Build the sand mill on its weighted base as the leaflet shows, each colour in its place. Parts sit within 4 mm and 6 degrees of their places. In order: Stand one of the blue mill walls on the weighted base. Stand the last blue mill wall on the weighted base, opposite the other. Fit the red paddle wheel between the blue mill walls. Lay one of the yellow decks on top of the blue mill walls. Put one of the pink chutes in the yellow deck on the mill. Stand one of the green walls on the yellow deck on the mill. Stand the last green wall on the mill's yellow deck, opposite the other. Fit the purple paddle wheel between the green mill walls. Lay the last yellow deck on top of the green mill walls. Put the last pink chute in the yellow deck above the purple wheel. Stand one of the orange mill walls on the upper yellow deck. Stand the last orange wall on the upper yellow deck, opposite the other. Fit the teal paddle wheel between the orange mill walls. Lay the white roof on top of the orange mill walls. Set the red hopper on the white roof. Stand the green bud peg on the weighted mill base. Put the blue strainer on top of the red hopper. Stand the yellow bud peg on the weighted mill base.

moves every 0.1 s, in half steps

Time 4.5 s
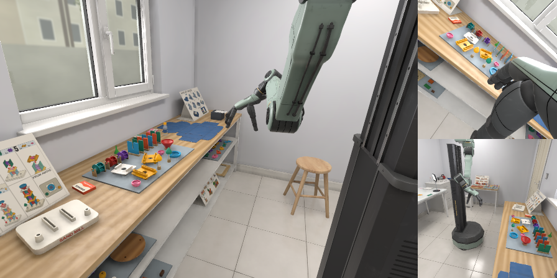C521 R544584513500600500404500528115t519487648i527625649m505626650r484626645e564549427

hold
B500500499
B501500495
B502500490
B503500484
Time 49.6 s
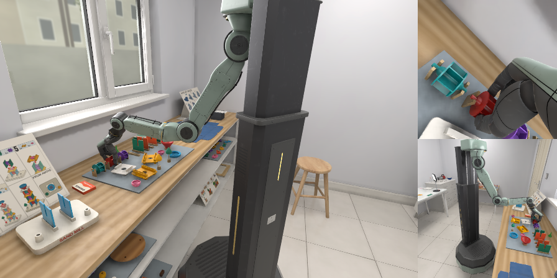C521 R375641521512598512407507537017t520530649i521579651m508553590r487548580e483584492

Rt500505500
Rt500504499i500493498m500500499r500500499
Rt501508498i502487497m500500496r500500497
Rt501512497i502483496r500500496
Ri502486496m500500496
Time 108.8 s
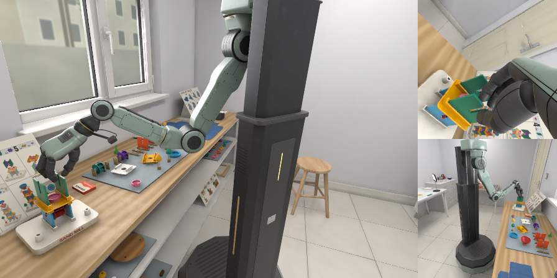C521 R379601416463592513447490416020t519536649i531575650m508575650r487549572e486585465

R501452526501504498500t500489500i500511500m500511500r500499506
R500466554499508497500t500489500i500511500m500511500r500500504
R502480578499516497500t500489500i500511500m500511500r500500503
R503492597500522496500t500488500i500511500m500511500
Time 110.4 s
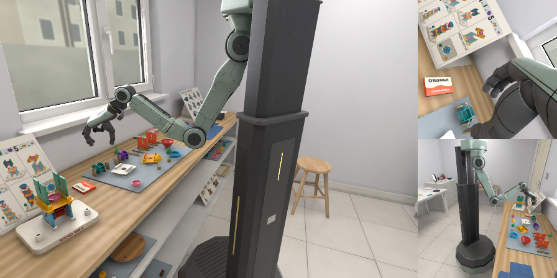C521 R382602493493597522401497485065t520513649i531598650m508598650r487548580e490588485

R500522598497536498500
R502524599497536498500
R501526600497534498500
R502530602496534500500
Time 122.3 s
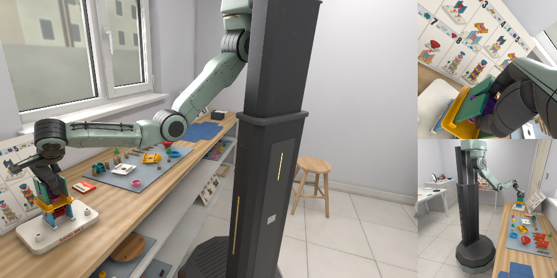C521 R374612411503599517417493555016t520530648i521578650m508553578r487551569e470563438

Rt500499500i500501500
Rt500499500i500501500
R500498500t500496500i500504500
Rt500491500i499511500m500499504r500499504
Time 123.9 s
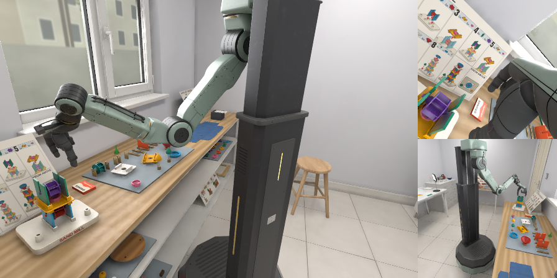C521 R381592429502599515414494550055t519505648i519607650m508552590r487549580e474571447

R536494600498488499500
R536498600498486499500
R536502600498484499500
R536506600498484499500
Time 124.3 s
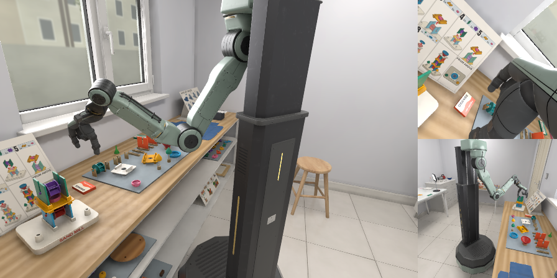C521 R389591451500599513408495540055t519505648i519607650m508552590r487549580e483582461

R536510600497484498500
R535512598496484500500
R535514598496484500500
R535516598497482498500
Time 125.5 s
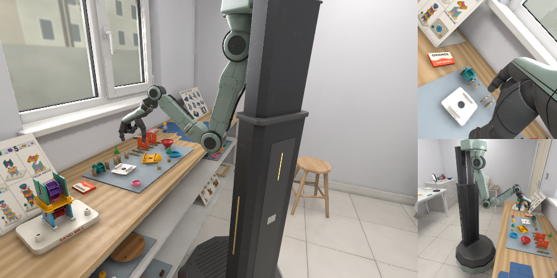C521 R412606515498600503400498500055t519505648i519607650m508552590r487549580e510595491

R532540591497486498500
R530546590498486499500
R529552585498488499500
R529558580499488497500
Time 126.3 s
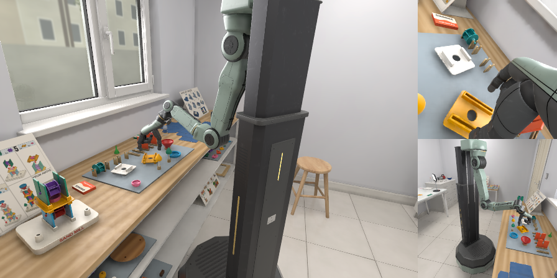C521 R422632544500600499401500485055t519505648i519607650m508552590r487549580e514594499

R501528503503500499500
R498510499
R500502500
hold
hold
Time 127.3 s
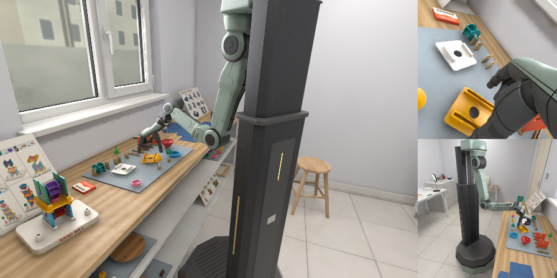C521 R422634544500600500401500485079t519494649i526618651m506568631r487549580e514594498

Ri505508498m502556519
Rm502529502
Rt500499500m501513500
hold
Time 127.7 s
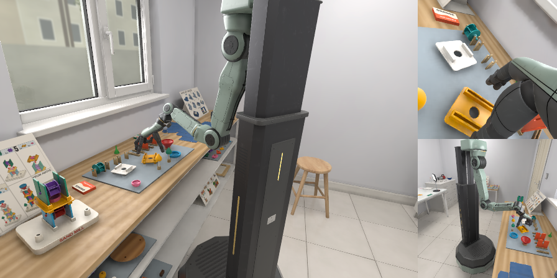C521 R422634544500600500401500485115t520487648i530621650m508624650r487549580e514594498

Rm500502500
Ri500502500
R498502499t500503501i500498500m500496500
R498506499t500507501i500494500m500493500
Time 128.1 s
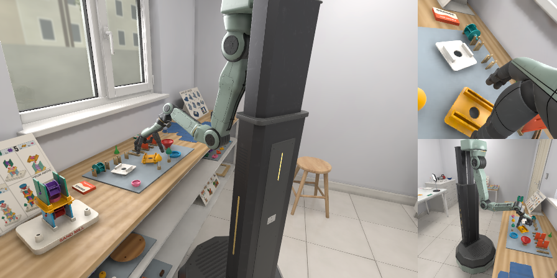C521 R422634544500600500401500485114t520489648i530620650m508624650r487549580e514594498

R500506500t500510501i500491500m500490500
R500506500t500511500i501491499m500489500
R500508500t499510500i501492500m500489500
R498508499t500503500i500499500m500498500
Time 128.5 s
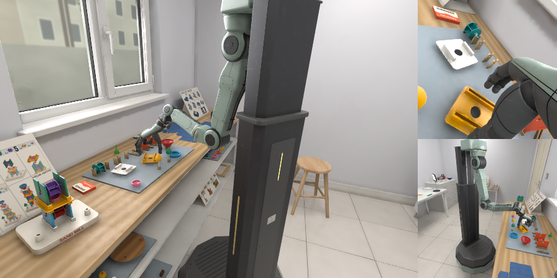C521 R422636544500600500401500485088t519502649i531609650m508610650r487549580e514594498

R498514499t500508501i500496501m500496500r500500497
R501520498t500502500i500499500r500499500
R503526499t500503500i500499500m500498500r500500501
R500526500t500506500i500498500m500497500r500500499
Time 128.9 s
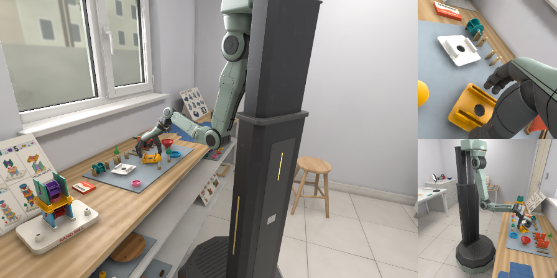C521 R422641544500600500401500485083t520506649i531608650m508609650r487548580e515595498

R500520500t500498500i500502500m500499500r500500501
Rt500503500i500499500m500497500r500500499
Rt500496500i500501500m500501500r500500501
Rm500501500
Ri500502500m500499500r500500501
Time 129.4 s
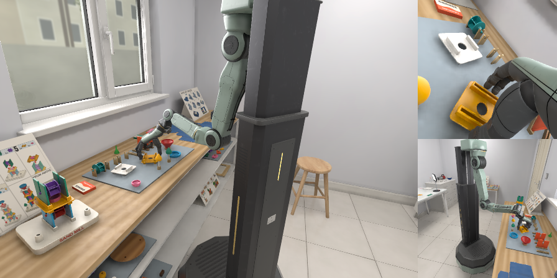C521 R422643544500600500401500485083t520505649i531608651m508608650r487548579e515595497

Rt500502500i500498500m500495500
Rt500502500
Rm500495500
Rt500502500i500497500m500495500
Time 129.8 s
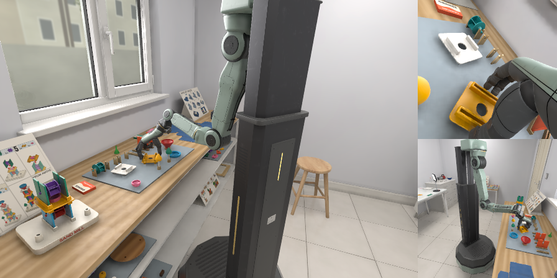C521 R422643544500600500401500485078t520506649i531606651m508602650r487548580e515595497

Rm500495500
Rm500495500
Rt500502500i500497500m501500500
Rm500501500
Rt500498500
Ri500497500
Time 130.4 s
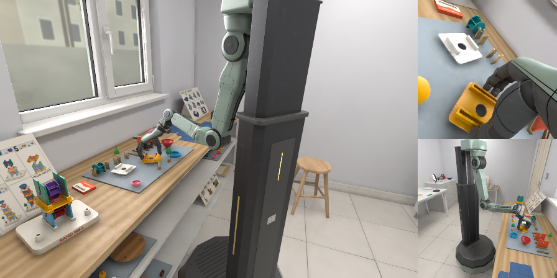C521 R422642544500600500401500485075t520507649i531601650m508600650r487548580e515595497

hold
Rt500498500i500497500
Rt500498500i500496500
hold
Rt500497500i500496500
Ri500495500
Ri500495500
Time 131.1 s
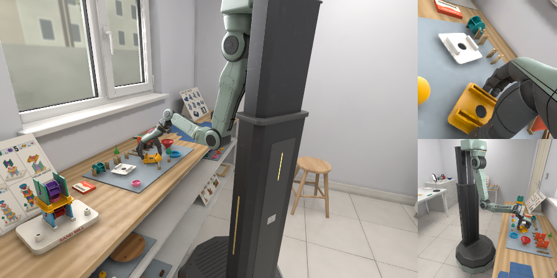C521 R422642544500600500401500485076t519503649i531596651m508600650r487548580e515595497

Rt500497500i500494500
Ri500494500
Ri500494500
Rt500498500i500497500
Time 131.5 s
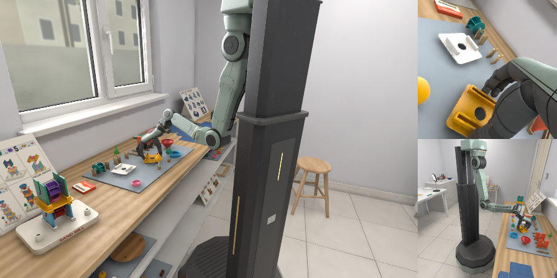C521 R422642544500600500401500485076t519500649i531590651m508600650r487548580e515595497

Rt500503500i500497499m500497499r500500499
Rt501509501i499495499m500495499r500500497
Rt501513501i499494499m500494499r500500496
R500494500
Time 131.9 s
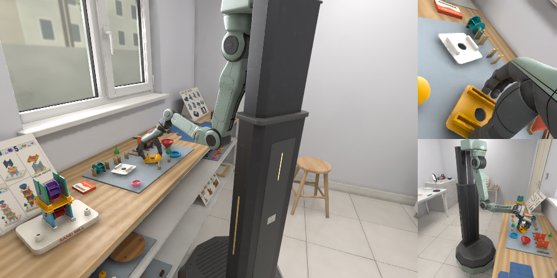C521 R422642544500600500401500485071t519502649i531589650m508596649r487548577e515595497

R500480500i499492499m500497500r500500496
R495458492t501510500i499490498m500497500
R491436480500498500500i499489498r500500497
R486428461500492500500r500501497
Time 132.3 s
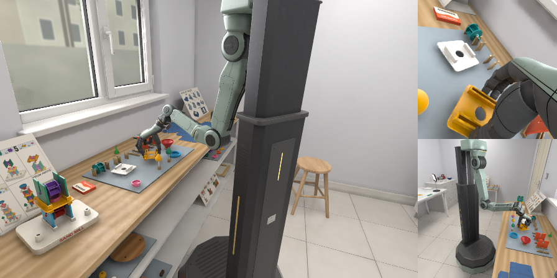C521 R421634542500600500401500484068t518503649i531590650m508592649r487548573e514595497

R479430438500488500500t502511500i499488498m500498500r500501497
R473438424500488500500
R469446416498486499500t502512501i499487498m500498500r500501497
R468452413498484499500
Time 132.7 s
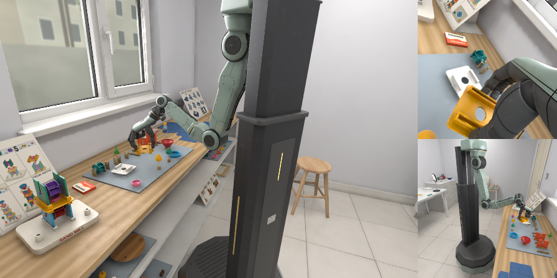C521 R416620526500600501403500475068t518503649i531589651m508591649r487550570e511594496

R467458411498482499500
R466462408497480501500r500502499
R467464406497480501500
R467466406499480502500
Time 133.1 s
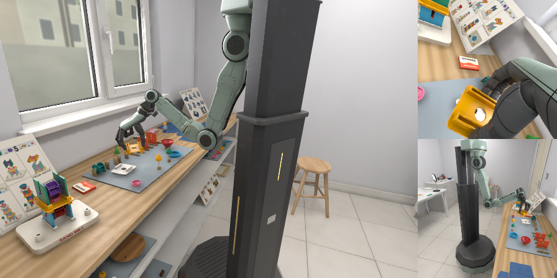C521 R408611506500600500408500462068t518503649i531589651m508591649r487552568e505593494

R466468405499480502500t503513500
R465468407498480499500
R465470407498480499500
R466472405497480501500
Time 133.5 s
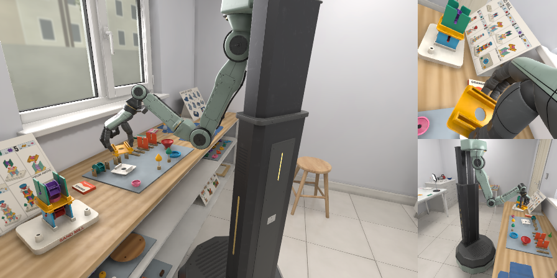C521 R401604485500600501415501448067t519503649i531589651m508591649r487552568e496591490

R467472406497480501500
R467472406499478502500
R466474405499478502500
R466474405497480501500
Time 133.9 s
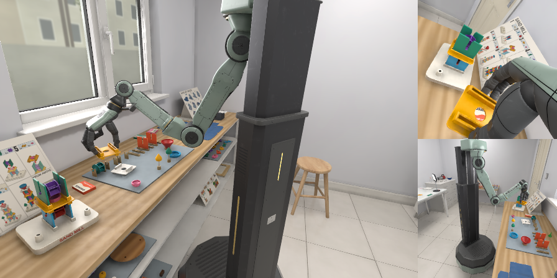C521 R393599464500600501424501435067t519503649i531589651m508591649r487552568e486586485

R466474405498482499500
R467476403499482502500
R467476403499482502500
R466478405499484502500
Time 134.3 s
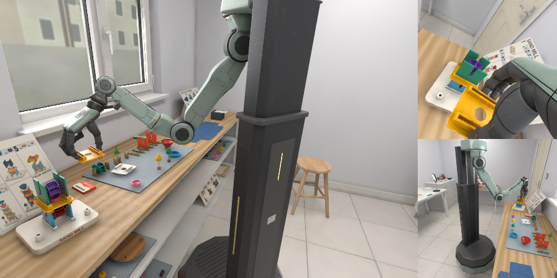C521 R386593443500600501434501424067t519503649i531589651m508591649r487552568e475580477

R466480405497486501500
R466482405497486501500
R466484405499486502500
R470492414499490502500
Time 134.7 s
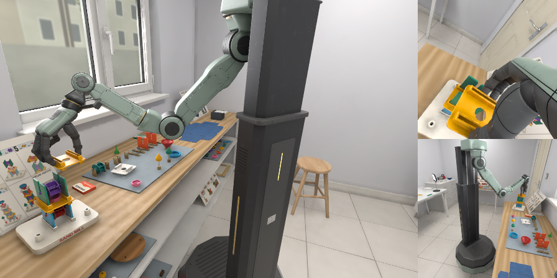C521 R378590421501600501443501418067t519503649i531589651m508591649r487552568e465571467

R475502429
R483512455t504513501
R491520483
R498520499
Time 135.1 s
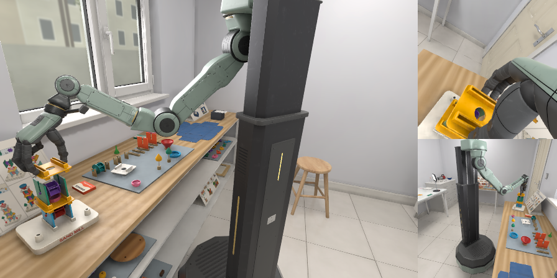C521 R374592410501600501445501417068t520503649i531589651m508590649r487552568e462567462

R501510503499500502500
hold
hold
R496498491498500503500t501513500
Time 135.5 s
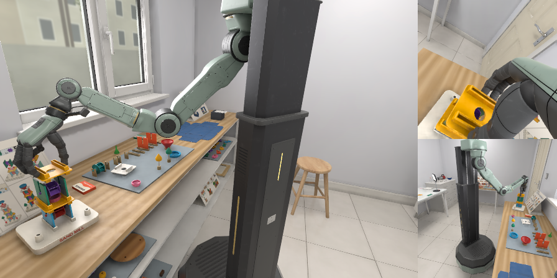C521 R374593410500600500445500417068t520503649i531589651m508590649r487552568e463568462

R491496483496502507500
hold
R498498496
hold
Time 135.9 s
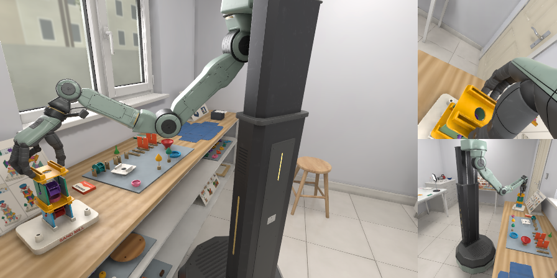C521 R373593408497600499444497417067t520503649i531589651m508590649r487552568e463568461

hold
R501506503
R502514504500502500500
R502514501
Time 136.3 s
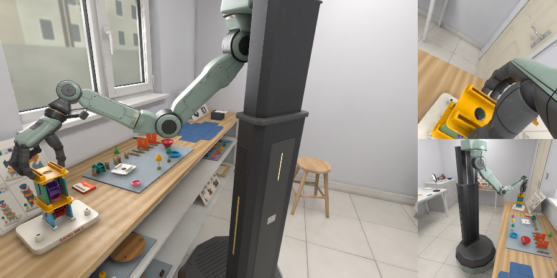C521 R373594408497600499444497417067t519503649i531589651m508590649r487552568e464569462

R500512500
R500516500
R502520501
R502514501
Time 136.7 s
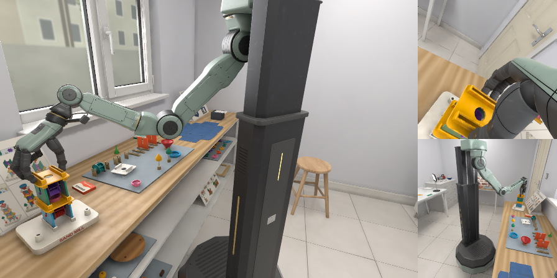C521 R373598408497600499444497418067t520503649i531589651m508590649r487552568e465569462

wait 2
Rt501507501i499494499
R500500500t501500500i500499500m500499500
Rt500499500i500501500m500501500
hold
R500498500t500499500i500502500m500502500
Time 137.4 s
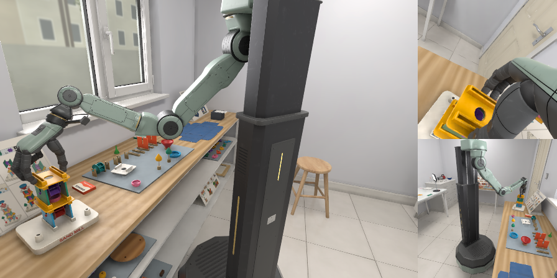C521 R373598408497600499444497417070t520501649i531590651m508591649r487552568e465570462

R500496500t500499500i500502500m500502500
R500484500t500495500i500505500m500506500r500500501
R502470501t500495500i500509499m500511500r500498505
R506464506t500498500i500510499m500512500r500497508
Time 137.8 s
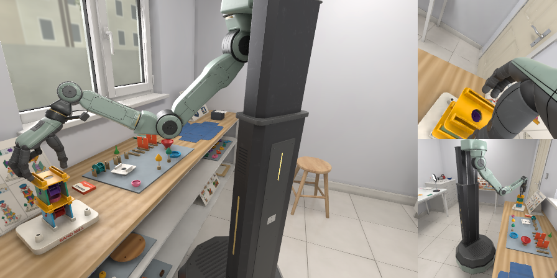C521 R373594408497600499444497418083t519497649i531597650m508600649r487551571e464569462

R510464515t500501500i499510499r500497508
R525472536501506498500t500503500i499507500r500499506
R543482561501514498500t500503500r500500504
R555494575501520498500t500503500r500500503
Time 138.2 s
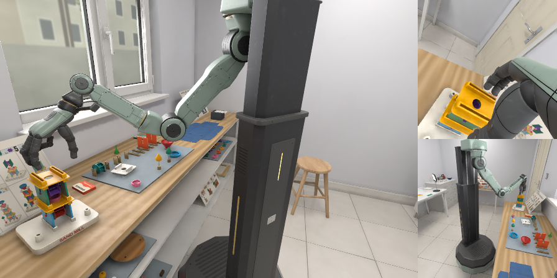C521 R380589418497600499438497422087t520500649i530606650m508605649r487549578e468573465

R560504582501526498500t500503500
R561514585501530498500t500503500
R559522584501532498500t500503500
R559528581502534497500t500503500
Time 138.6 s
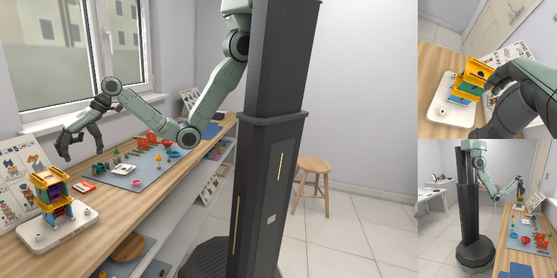C521 R393592437497600499421497438083t520503649i530606650m508606649r487549580e482584473

R559532581502536497500t500503500
R556538578502536497500
R554542577502536497500
R553548576501536498500
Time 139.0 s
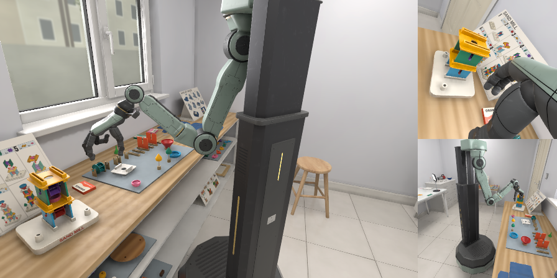C521 R406600454498600500407498462081t520505649i530606650m508606649r487549580e500592479

R550552572501536498500
R550560569501536498500
R549566566501534498500
R545574562501532498500
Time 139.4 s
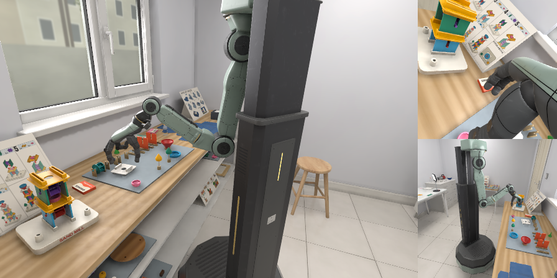C521 R416613469499600499401499488081t520505649i530606650m508606649r487549580e520596482

R538580553501528498500
R528586540501522498500
R519586527501516498500
R510570515
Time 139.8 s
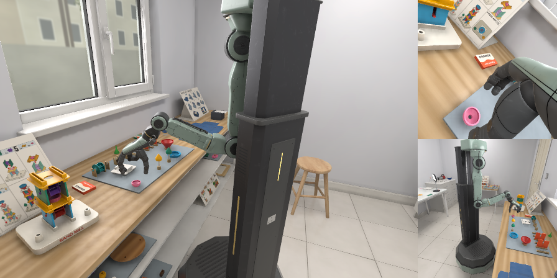C521 R422632477501600499400501503081t520505649i530606650m508606649r487549580e534597483

R502548504502502501500
R501524498
hold
hold
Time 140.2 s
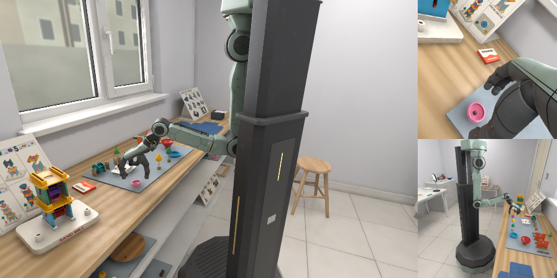C521 R422636477500600500400500503081t520505649i530606650m508606649r487549580e537597483

R500502500t499503500i500499500m500498501
R500506500t499506500i500495500m500495501
R500506500t500509500i500492500m500492500
R500506500t500511500i500490500m500490500
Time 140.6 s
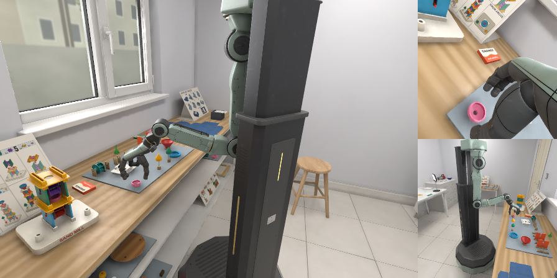C521 R422637477500600500400500503068t520512649i530600650m508599650r487549580e537597483

R500508500t500504500i500495500m500495500
R500510500t500504500i500495500m500495500
R500516500t500503500i500496500
R502522501
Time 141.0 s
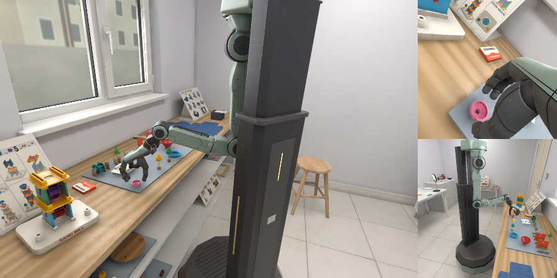C521 R422640477500600500400500503056t520518649i530593650m508593650r487549580e537597483

R502526501t500503500m500498500r500500499
R500524500t500500501m500499500r500499500
R500514500t500501500r500500501
Rm500501500r500500501
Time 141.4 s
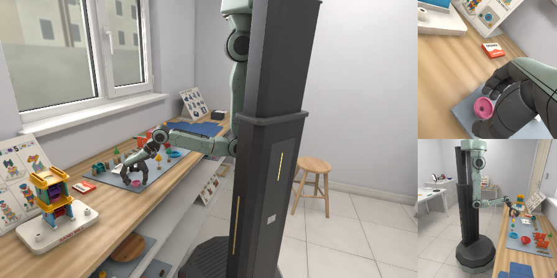C521 R422644477500600500400500503054t520519649i530593650m508592650r487548580e538597483

hold
R500500500
Rt500502500i500498500m500498500
Rt500505500i500495500m500495500
Ri500495500
Rt500504500i500495500m500495500
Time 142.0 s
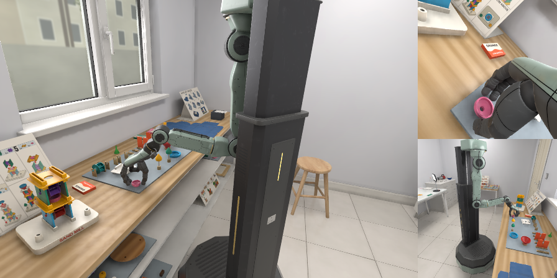C521 R422644477500600500400500503045t520524649i530588650m508589650r487548580e538597483

Rt500504500i500495500m500495500
Ri500495500m500495500
Rt500504500i500495500m500495500
Rt500504500i500495500m500495500
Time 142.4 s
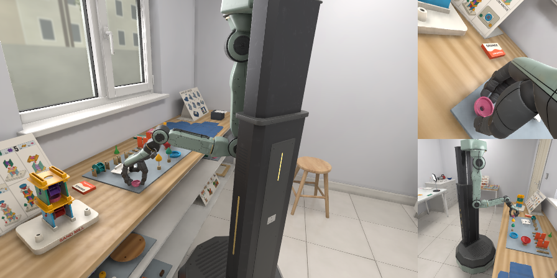C521 R422644477500600500400500503037t520527649i530583650m508583650r487548580e538597483

Rt500499500i500499500m500495500
Rt500503499i500498499m500499499r500500499
Rt500507499i500497499m500499499r500500497
Rt500509498r500500496
